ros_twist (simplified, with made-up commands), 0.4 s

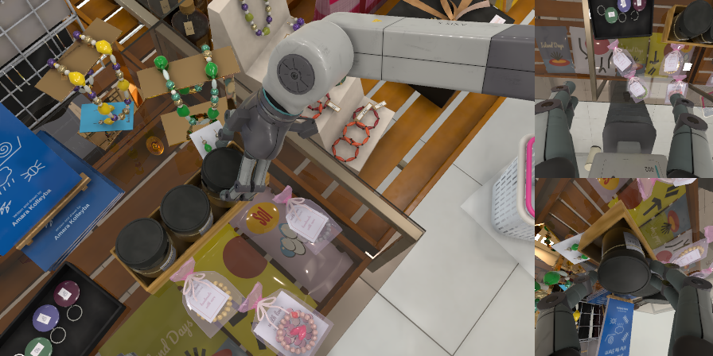R 608 -279 88, 20 44 -87, -82 56 9, 71, tips 0 -45 146, 12 43 147, -12 44 147. L 487 53 241, 0 0 -100, 0 -100 0, 126, tips 0 75 145, 12 -74 147, -12 -74 147. Camera 396 -119 742, 23 -27 -94, -74 -67 1

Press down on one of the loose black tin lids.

right_twist: {linear: {x: 0.002, y: 0.005, z: 0.007}, angular: {x: -0.19, y: 0.05, z: 0.00}}
right_gripper: {position: 0.056}
right_thumb: {thumb_x: 0.000, thumb_y: 0.000, thumb_z: 0.000}
right_index: {index_x: 0.000, index_y: 0.000, index_z: 0.000}
right_middle: {middle_x: 0.000, middle_y: 0.000, middle_z: 0.000}
left_twist: {linear: {x: 0.000, y: 0.000, z: 0.000}, angular: {x: 0.00, y: 0.00, z: 0.00}}
left_gripper: {position: 0.126}
left_thumb: {thumb_x: 0.000, thumb_y: 0.000, thumb_z: 0.000}
left_index: {index_x: 0.000, index_y: 0.000, index_z: 0.000}
left_middle: {middle_x: 0.000, middle_y: 0.000, middle_z: 0.000}
